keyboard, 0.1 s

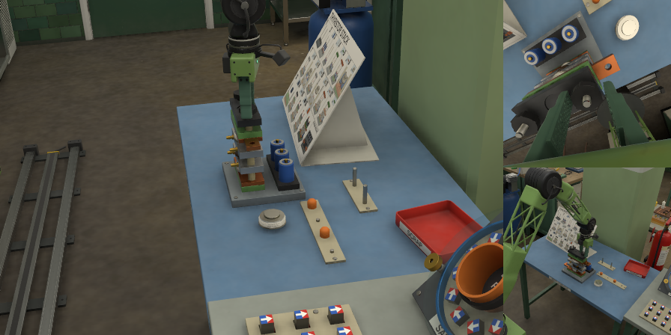R -37 589 1381, 0 100 0, -10 0 -99, 44. Base. Camera 793, -2 46 89, 100 5 0

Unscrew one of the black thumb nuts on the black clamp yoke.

> e9
